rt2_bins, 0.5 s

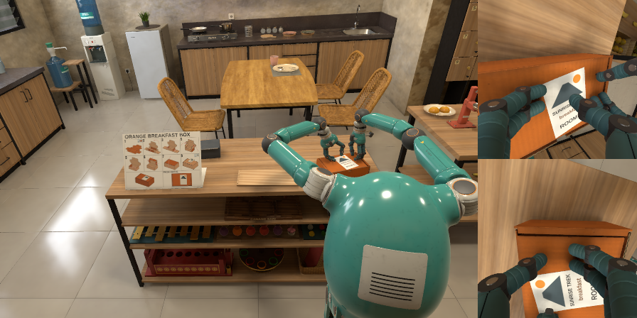R 620 62 896, 1 1 -100, -85 -52 -1, 27, tips 0 -22 145, 12 22 146, -12 22 147. L 585 155 905, 18 -46 -87, 32 -81 49, 29, tips 0 24 145, 12 -21 146, -12 -23 146. Base. Camera -890 245 1813, 80 25 -54, 26 -96 -6

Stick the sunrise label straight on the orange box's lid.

0 128 128 128 128 128 128 173 128 128 127 128 128 128 128 128 128 128 129 131 128 128 128 226 128 128 128 128 128 128 128 130 128 128 128 128
